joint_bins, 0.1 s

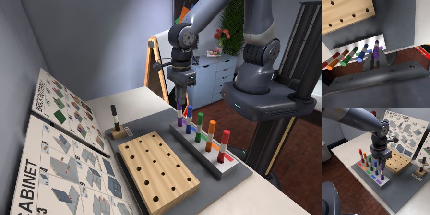R joints -16 31 97 1 52 -4, 453 117 173, 0 1 -100, 34 -94 -1, 17. Torso joints 546. Base. Camera 613 640 471, -14 -84 -52, -98 18 -3

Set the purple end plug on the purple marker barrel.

128 128 128 128 128 128 0 128 128 128 128
